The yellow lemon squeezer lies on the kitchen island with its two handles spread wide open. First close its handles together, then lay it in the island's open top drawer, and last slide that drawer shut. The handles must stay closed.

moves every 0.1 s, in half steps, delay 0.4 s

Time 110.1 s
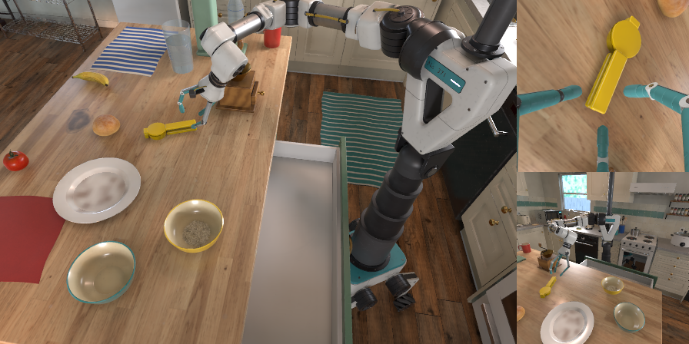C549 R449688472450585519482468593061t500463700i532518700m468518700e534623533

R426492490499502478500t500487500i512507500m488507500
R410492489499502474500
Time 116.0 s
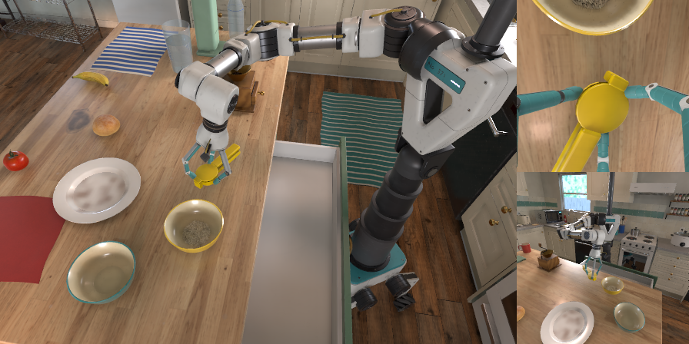C549 R470689405480598504422481560057t500466698i530518699m469518699e510628487

R593500393498468502500
R595500395500466502500
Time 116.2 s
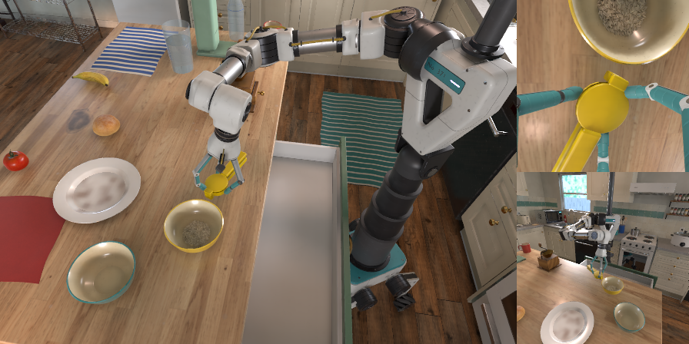C549 R478689396480598502417482553057t500466698i530518699m469518699e509630481

R595498395500466502500
R595500395500468502500e513512408
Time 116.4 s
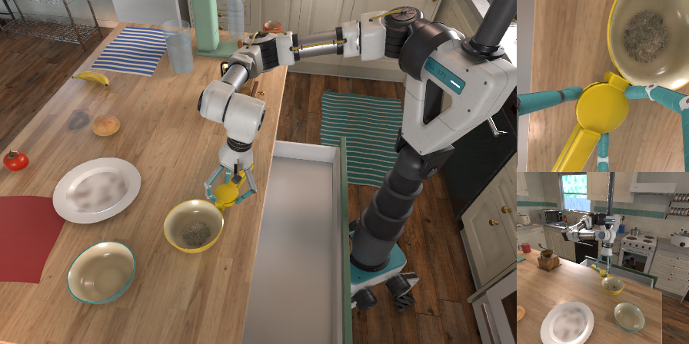C549 R485689387480598499412482545057t500466698i530518699m469518699e509631475

R593500395498468502500
R593500395498468504500
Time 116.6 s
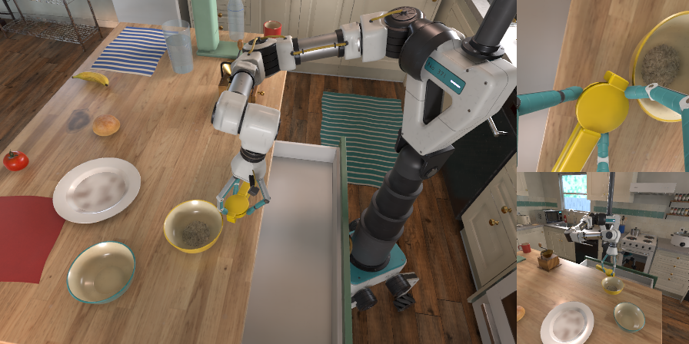C549 R493689378479598497409482536057t500466698i530518699m469518699e508631468

R595500397498468504500
R591506401498470504500
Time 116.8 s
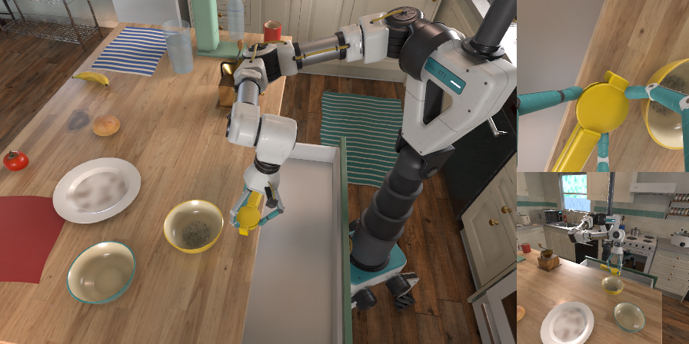C549 R501690369479598495405481526057t500466698i530518699m469518699e509631460

R583516407498472504500
R568534424498476504500
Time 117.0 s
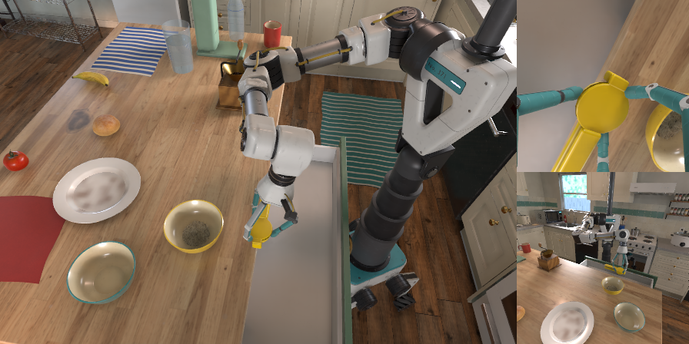C549 R508690359479598493404480518057t500466698i530518699m469518699e510632451

R550558444500482504500
R533584467e523546477
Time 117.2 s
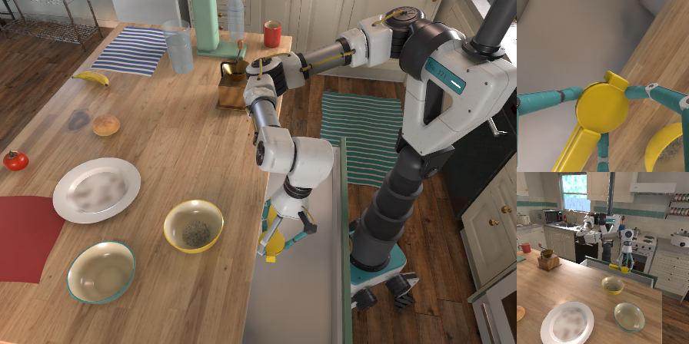C549 R516690350479597490403479508057t500466698i530518699m469518699e512632443

R518606485500494500500e522560495
R508616496
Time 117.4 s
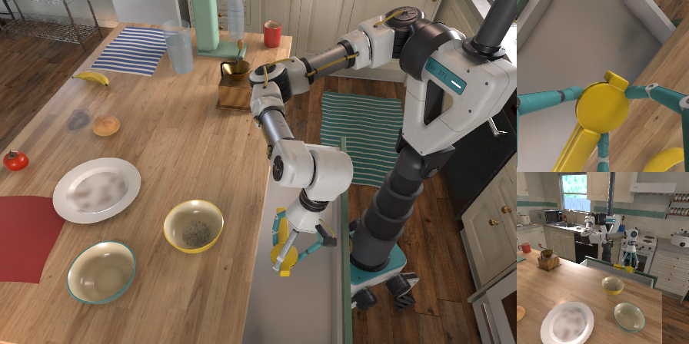C549 R523691342478597488402478500057t500466698i530518699m469518699e514632435

R504618500
R502612500
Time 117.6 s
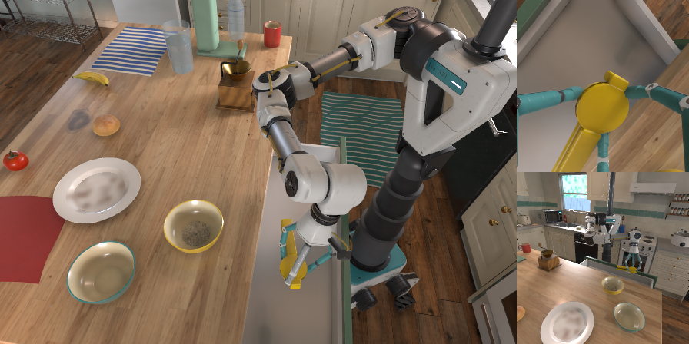C549 R528695336478597487403477494057t500466698i530518699m469518699e517633430

R502604500i465482488m537479486
R502590500
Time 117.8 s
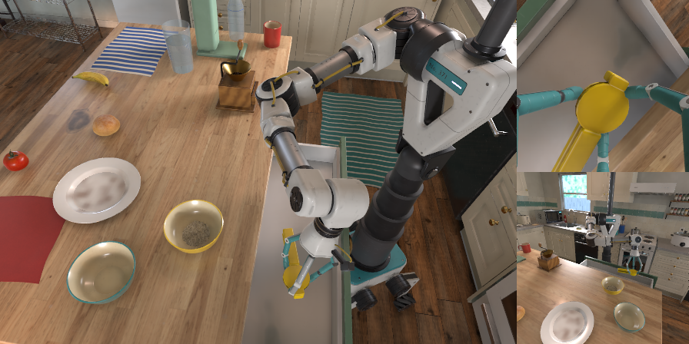C549 R530704334478597487403477492057t500466698i530518699m469518699e519638429

R502574500
R504556500
